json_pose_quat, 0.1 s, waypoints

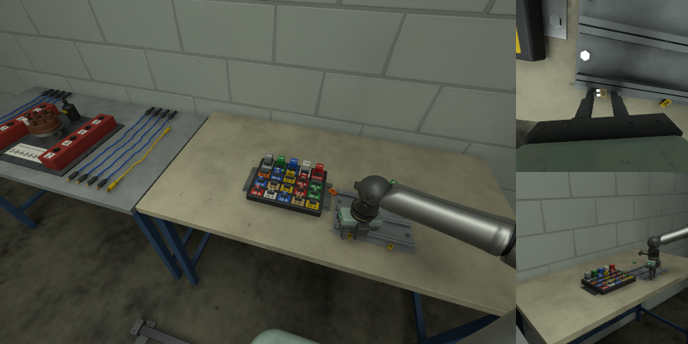R 459 0 12, 0 0 -100, 24 -97 0, 31. Base. Camera 10 173 689, 67 20 -71, 28 -96 0
{"arm": {"position": [0.459, 0.000, 0.012], "rotation": [0.000, 0.992, 0.122, 0.001], "gripper": 0.031}, "base": [0.000, 0.000, 0.000]}

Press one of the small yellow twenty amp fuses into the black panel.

{"arm": {"gripper": 0.000}}
